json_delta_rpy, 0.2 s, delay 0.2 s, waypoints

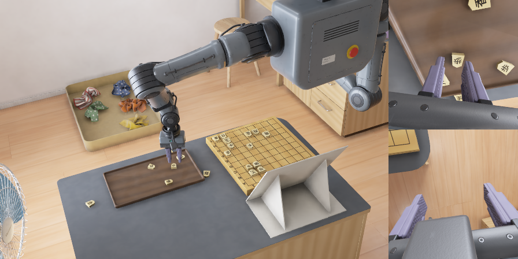R 376 -168 194, 25 21 -95, 97 -3 25, 94. L 277 446 52, 0 0 -100, 50 87 0, 30. Base. Camera -1150 994 1305, 74 -33 -59, -45 -89 -7

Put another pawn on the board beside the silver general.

{"right": {"position": {"x": 0.6, "y": -0.8, "z": -0.2}, "rotation": {"roll": -0.1, "pitch": -0.4, "yaw": -0.1}}, "left": {"position": {"x": 1.5, "y": 7.9, "z": -5.0}, "rotation": {"roll": 0.1, "pitch": -0.1, "yaw": -0.1}}}
